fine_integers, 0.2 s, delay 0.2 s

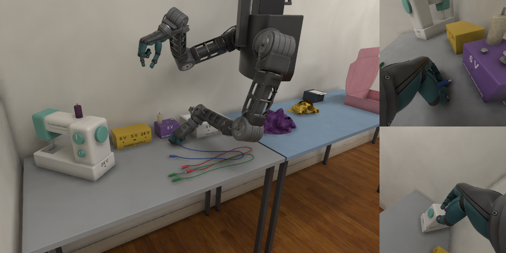R 519 146 1260, 22 13 -97, 84 48 25, 10, tips 15 29 125, 15 65 125, 6 44 75, -10 41 66. L 401 -58 797, 21 -31 -93, -84 -55 0, 11, tips 17 -29 106, 17 -65 108, 7 -43 74, -10 -40 66. Base. Camera 457 1187 1443, -9 -91 -40, -100 10 1
51947,14632,125957,15015,25946,3348,1044,1512,2878,12452,1520,6477,12543,615,4367,7477,-1010,4054,6600,40076,-5809,79684,25744,-13905,4949,1074,1735,-2862,10641,1749,-6536,10778,650,-4337,7375,-958,-4008,6595,0,0,0

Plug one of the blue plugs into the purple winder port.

51931,14624,125949,15017,25945,3347,1031,1518,2866,12454,1501,6508,12547,608,4370,7476,-1009,4063,6601,40097,-5726,79699,25759,-13903,4958,514,1736,-3280,10623,1749,-6037,10779,574,-4325,7306,-956,-4008,6605,-6,-3,0
